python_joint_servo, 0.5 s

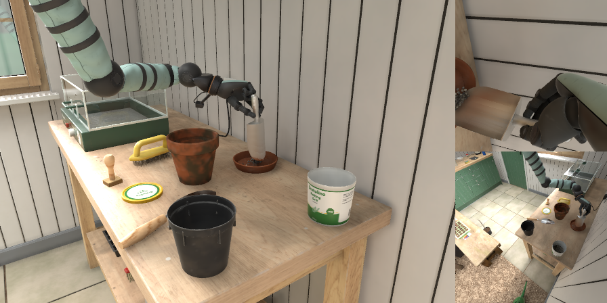R joints -119 21 71 68 -24 -67, -8 571 183, 82 16 -55, -14 99 8, 9, tips 15 36 124, 22 60 125, 5 59 125, -12 43 56, -28 40 51. Torso joints 581. Base. Camera 817 -63 453, -79 50 -36, 55 84 -3
arm.servo_j([-2.078, 0.369, 1.234, 1.190, -0.414, -1.166])
arm.gripper.move(0.009)
arm.move_thumb(0.015, 0.036, 0.124)
arm.move_index(0.022, 0.060, 0.125)
arm.move_middle(0.005, 0.059, 0.125)
arm.move_ring(-0.012, 0.043, 0.056)
arm.move_little(-0.028, 0.040, 0.051)
torso.move(0.581)
base.move(0.000, 0.000, 0.000)

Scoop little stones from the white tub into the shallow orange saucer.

arm.servo_j([-2.194, 0.460, 0.899, 1.291, -0.174, -1.054])
arm.gripper.move(0.000)
arm.move_thumb(0.019, 0.059, 0.115)
arm.move_index(0.021, 0.046, 0.119)
arm.move_middle(0.005, 0.049, 0.120)
arm.move_little(-0.027, 0.040, 0.051)
